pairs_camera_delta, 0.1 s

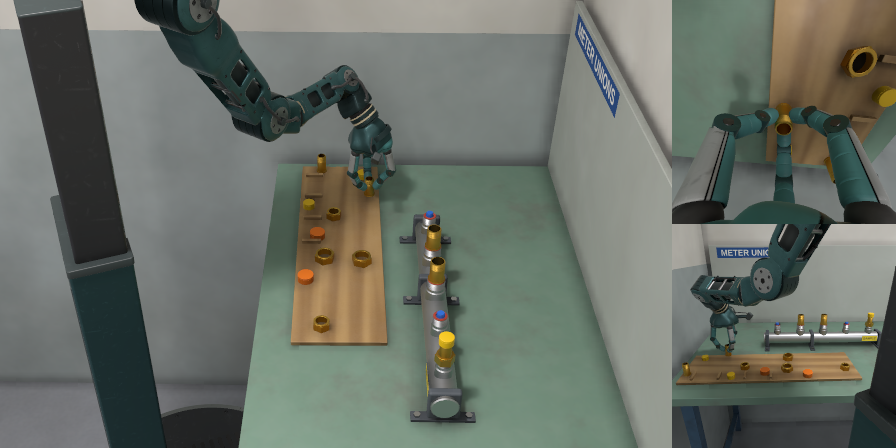R 75 -95 1945, 0 80 60, -92 -24 32, 15, tips 0 -16 152, 14 8 152, -14 8 152. Base. Camera 1960, 0 -80 -60

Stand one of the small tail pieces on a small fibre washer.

position x=+17 y=+1 z=-34 grip=-14 thumb thumb_x=+0 thumb_y=+9 thumb_z=-4 index index_x=-12 index_y=-7 index_z=-7 middle middle_x=+11 middle_y=-6 middle_z=-6 | base forward=+0 left=+0 turn_left=+0.0
